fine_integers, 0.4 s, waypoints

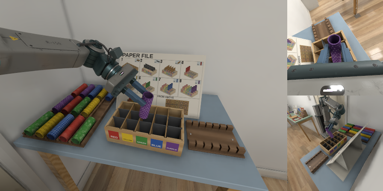R 435 -215 188, -4 -81 -58, -96 19 -20, 29. Camera 95 -320 427, 80 26 -54, 30 -95 -1
43467,-21465,18821,14127,-19039,9405,2881

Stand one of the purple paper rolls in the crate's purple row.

42483,-30449,18650,15321,-14473,10457,2275
